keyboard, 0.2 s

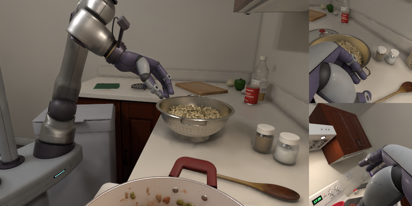R -348 29 330, 92 21 -34, -22 -46 -86, 106, tips 16 -12 136, 28 115 137, 6 116 138, -18 116 134. L 29 131 529, 55 73 -40, -55 -4 -83, 23, tips 17 -31 135, 24 -70 137, 5 -71 137, -11 -30 87. Camera 342, 1 29 96, 100 -2 0

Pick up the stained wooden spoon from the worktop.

L> d35 f19 s24 i4 q3 j3 z2 thumb -1 2 2 index 0 -2 1 ring 0 -1 1
